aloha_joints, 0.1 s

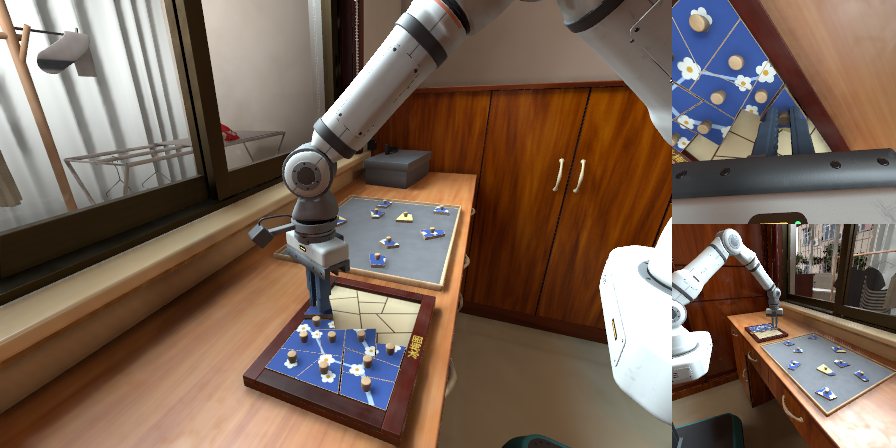R joints -28 44 93 0 43 -43, 572 277 48, -1 0 -100, 95 -32 -1, 12. Torso joints 485. Camera 289 633 369, 53 -76 -37, -83 -56 -3
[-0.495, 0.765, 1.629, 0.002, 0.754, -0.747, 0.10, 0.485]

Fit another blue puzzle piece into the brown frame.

[-0.494, 0.772, 1.634, 0.002, 0.743, -0.753, 0.00, 0.485]
